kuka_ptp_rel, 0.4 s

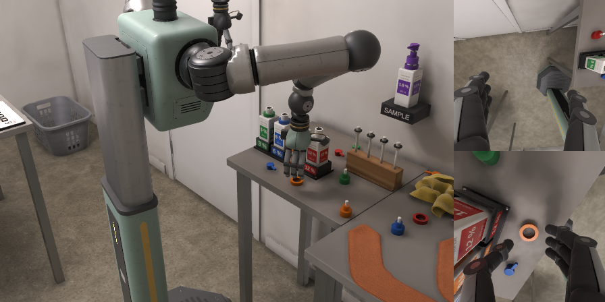R joints 100 28 -125 119 -59 -6 -43, 410 -131 908, 0 1 -100, -76 -65 0, 54, tips 0 -37 145, 23 35 147, 0 35 147, -23 35 147. L joints -16 128 14 114 -68 31 -140, 442 428 1157, 0 0 -100, 0 -100 0, 126, tips 0 76 145, 23 -74 147, 0 -74 147, -23 -74 147. Torso joints 812. Base. Camera -411 -1212 1720, 41 78 -48, 88 -48 -3

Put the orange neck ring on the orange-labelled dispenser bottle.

R: PTP_REL {A1 -4.04, A2 -1.21, A3 -1.68, A4 -3.43, A5 2.43, A6 -2.84, A7 -2.24}
R: GRIP(39.9)
R: SET_thumb({thumb_x 0.0, thumb_y 3.6, thumb_z -0.7})
R: SET_index({index_x 0.0, index_y -2.7, index_z -0.6})
R: SET_middle({middle_x 0.0, middle_y -2.3, middle_z -0.5})
R: SET_ring({ring_x 0.0, ring_y -2.7, ring_z -0.6})
L: PTP_REL {A1 0.08, A2 0.00, A3 0.01, A4 0.06, A5 -0.04, A6 0.02, A7 0.03}
